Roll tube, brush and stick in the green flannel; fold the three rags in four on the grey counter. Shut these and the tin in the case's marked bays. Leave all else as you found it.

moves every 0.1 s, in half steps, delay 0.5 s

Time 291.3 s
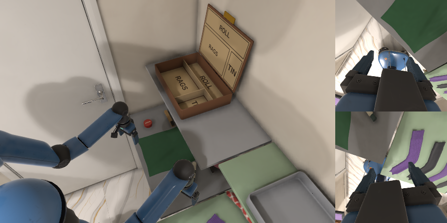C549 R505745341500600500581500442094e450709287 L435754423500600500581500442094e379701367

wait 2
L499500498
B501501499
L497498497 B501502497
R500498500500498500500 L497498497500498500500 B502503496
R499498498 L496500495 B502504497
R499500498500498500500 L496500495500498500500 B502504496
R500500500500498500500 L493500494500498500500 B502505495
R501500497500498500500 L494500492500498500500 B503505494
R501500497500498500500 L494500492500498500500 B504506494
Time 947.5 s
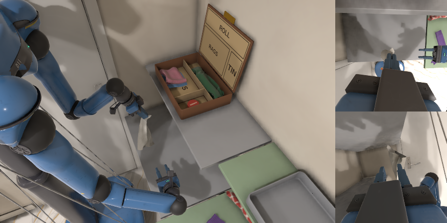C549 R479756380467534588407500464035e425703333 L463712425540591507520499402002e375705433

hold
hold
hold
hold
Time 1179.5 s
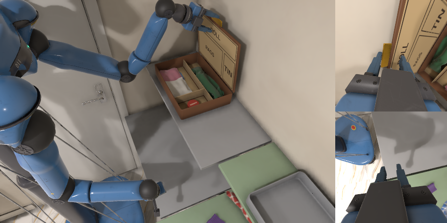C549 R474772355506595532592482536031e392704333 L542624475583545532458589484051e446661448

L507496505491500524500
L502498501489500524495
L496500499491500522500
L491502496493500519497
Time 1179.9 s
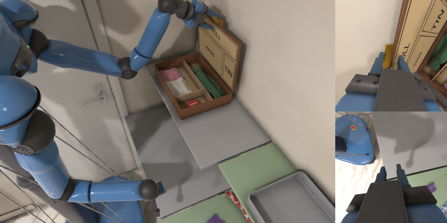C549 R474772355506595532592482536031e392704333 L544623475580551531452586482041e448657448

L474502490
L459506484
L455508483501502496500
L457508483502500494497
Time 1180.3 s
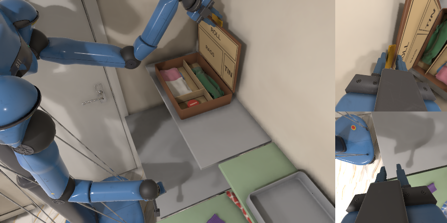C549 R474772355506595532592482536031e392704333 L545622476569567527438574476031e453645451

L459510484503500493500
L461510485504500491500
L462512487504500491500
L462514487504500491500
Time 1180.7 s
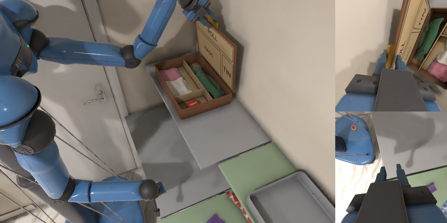C549 R474772355506595532592482536031e392704333 L539623474565571525433570474028e453644450

L463516486504500491500
L463516486504500491497
L465518486503500493500
L465520486503500493500
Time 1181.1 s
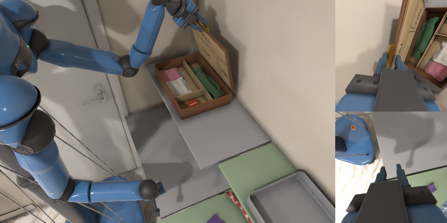C549 R474772355506595532592482536031e392704333 L530625470570566527438575476025e449654448

L465522486503500493500
L466522487503500493500
L466524487503500493500
L466526487502500494500
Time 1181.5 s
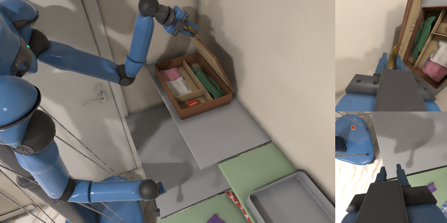C549 R474772355506595532592482536031e392704333 L521629467575560528444580479024e444664446

L468528488502500494497
L470528488502500494500
L470530488502500494500
L472530489502500494500
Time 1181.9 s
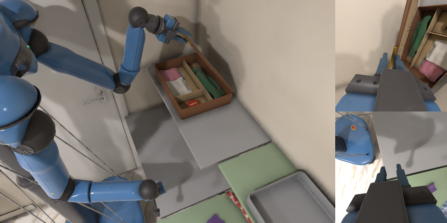C549 R474772355506595532592482536031e392704333 L514634464578555530449584480022e437674443

L474528490501500496500
L478524491501500496500
L485518494
L491512496501500498500
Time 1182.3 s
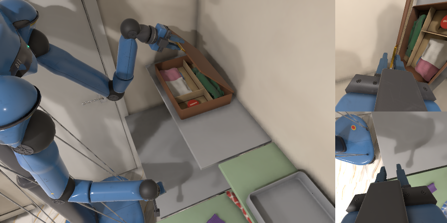C549 R474772355506595532592482536031e392704333 L507640462581551531453586482022e429682441

L494506498
hold
L500500500
hold
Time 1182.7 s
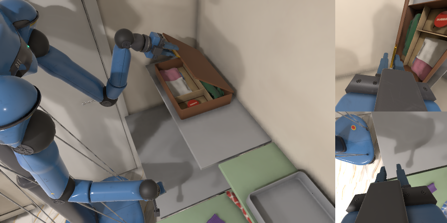C549 R474772355506595532592482536031e392704333 L501646460582548531455588483019e419689439

hold
L496508499501500498500
L489516496501500496500
L483524493504500495500
L479530492503498493500
L478534491503498493500
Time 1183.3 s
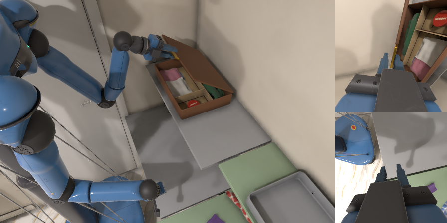C549 R474772355506595532592482536031e392704333 L500647459582547531456588483019e417691438

L479534492502500494500
L481534493502500494500
L481536493503500493500
L481536493503500493500
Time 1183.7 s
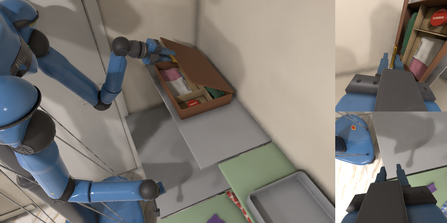C549 R474772355506595532592482536031e392704333 L498651458584544532459590485019e411694437

L483536493503500493500
L485536494503500493500
L485538494502500494500
L487538495502500494500
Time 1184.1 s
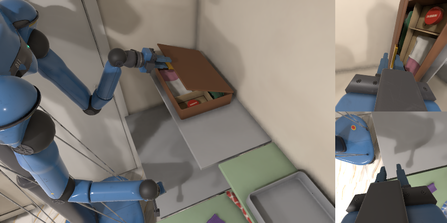C549 R474772355506595532592482536031e392704333 L493659457586539534463592486019e398700435

L489538496503500493500
L489540496503500493500
L491540496503500493500
L493534497
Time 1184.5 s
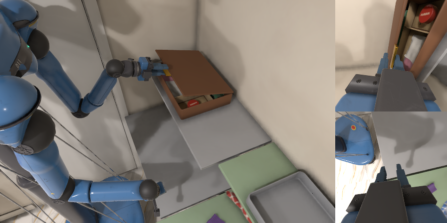C549 R474772355506595532592482536031e392704333 L490668455588534534468594488019e383704434

L494530500501500496500
L496524499
L498518499
L500512500
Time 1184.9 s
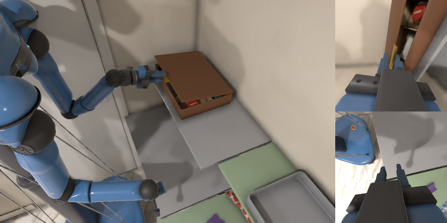C549 R474772355506595532592482536031e392704333 L487676454589529535473596490019e371705434

L500508500
L500508500
L500508500
L498508499
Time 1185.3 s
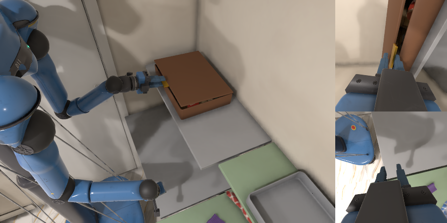C549 R474772355506595532592482536031e392704333 L486683454590526535476597491019e363705434

L498508499
L500508500
L500508500
L500508500
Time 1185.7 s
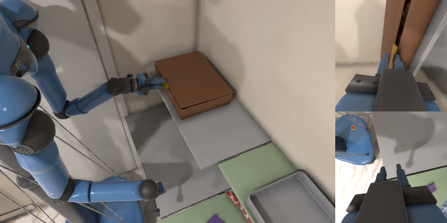C549 R474772355506595532592482536031e392704333 L486685454590526535476597490019e362705434

L498508499
hold
hold
hold
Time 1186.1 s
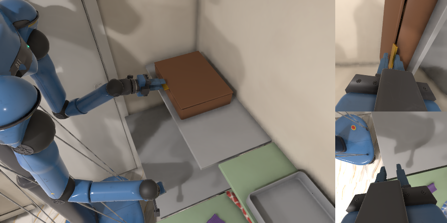C549 R474772355506595532592482536031e392704333 L486687454590526535476597491019e361705434

L500502500
L500504500
L500506500501502498500
L499506502
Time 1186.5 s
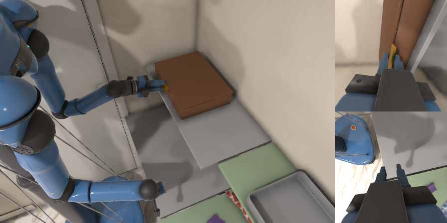C549 R474772355506595532592482536031e392704333 L486688454590526535476597491019e360705435

L499506502
L500506500
hold
L500504500
hold
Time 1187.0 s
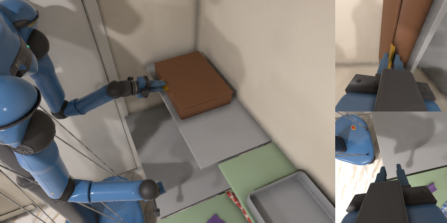C549 R474772355506595532592482536031e392704333 L486689454590525535476597491019e359704434

L500506500
hold
L500508500
L500510500
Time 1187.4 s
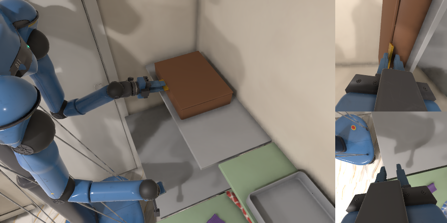C549 R474772355506595532592482536031e392704333 L486690454590525535477597491019e359704434

hold
L500512500
L500514500
L502500501499500502500
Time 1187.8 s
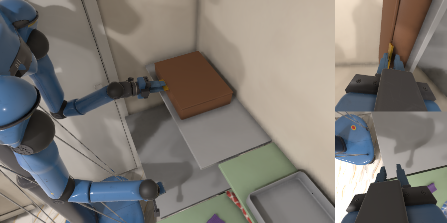C549 R474772355506595532592482536031e392704333 L486690454591524535477597491020e358704434

L500500500
hold
hold
hold
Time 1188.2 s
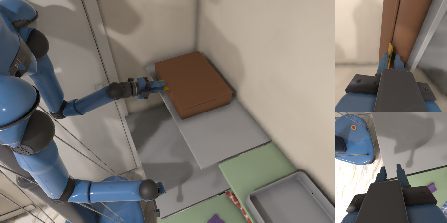C549 R474772355506595532592482536031e392704333 L486690454591523535478597492021e358704434

hold
L500504500499500502500
L500508500499500504500
L500514500
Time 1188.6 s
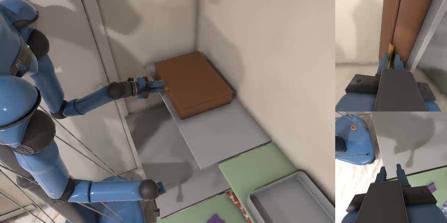C549 R474772355506595532592482536031e392704333 L486690454591524535478597491020e358704434

L500520500
L500522500
L500524500
L500526500
L500528500
L500528500497500507508
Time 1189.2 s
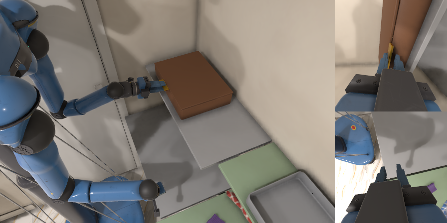C549 R474772355506595532592482536031e392703333 L486690454591524535477597491021e358704434

hold
hold
hold
hold
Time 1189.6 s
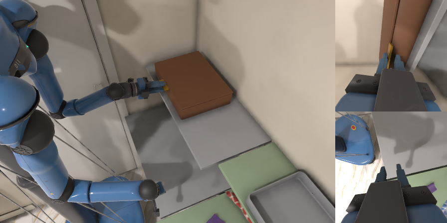C549 R474772355506595532592482536031e392703333 L486690454591522535479598492022e358704434

hold
L500528500498500510522
hold
L504510501498500506500
hold
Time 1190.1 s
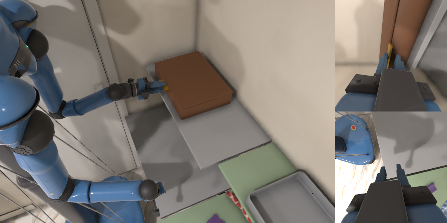C549 R474772355506595532592482536031e392704333 L486690454591521535480598492024e357704434

hold
hold
R502502501500500500506 L493504497498500506500
R502502501500500500517 L479500492496498509507
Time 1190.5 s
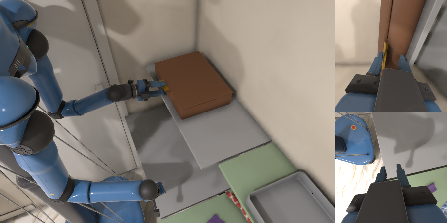C549 R474772355506595532592482536031e392704333 L485693454591524535478597492046e356704434

L465498486496498511500
R498498499500500500527 L452498479498500512519
L450498474498500510500
R498498499500500500512 L453496471498500506531
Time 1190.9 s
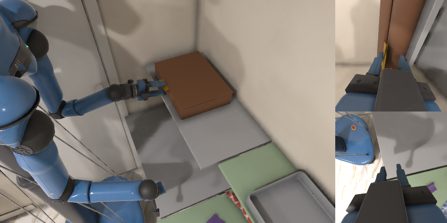C549 R474772355506595532592482536031e392704333 L485693454591525535477597491046e357704434

L458498471498500506500
R502500501500500500510 L460502470497500507511
L461506468496500509500
R500502500500500500508 L460508470496500509506
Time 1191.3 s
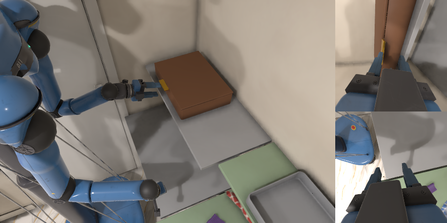C549 R474772355506595532592482536060e392704333 L478693450588533535469594489053e353704435

L463508473496500509500
R498500499500500500504 L469508475496500509503
L476508480497500507500
L484506485
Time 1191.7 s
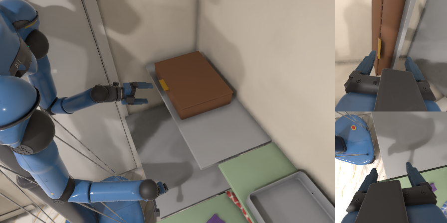C549 R474772355506595532592482536082e392704333 L468693443586538534464593487085e346702439

L494502493499500502500
hold
L500500500
hold
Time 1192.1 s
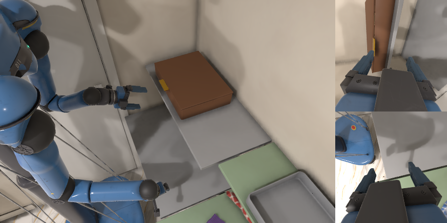C549 R474772355506595532592482536094e392704333 L460695437583545533458589484094e343701444

hold
hold
hold
hold
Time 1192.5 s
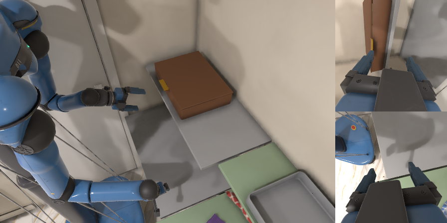C549 R474772355506595532592482536094e392704333 L459695436582546533457589484094e343700445

hold
hold
hold
hold
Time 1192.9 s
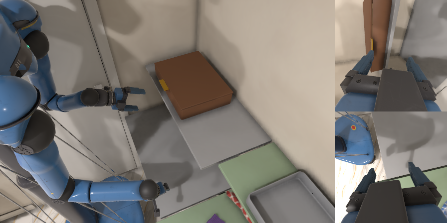C549 R474772355506595532592482536094e392704333 L459695436583546533457589484094e343700445

hold
hold
hold
hold
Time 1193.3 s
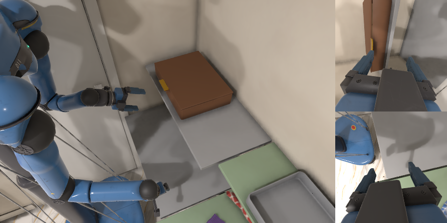C549 R474772355506595532592482536094e392704333 L459695436583546533457589484094e343700445

done
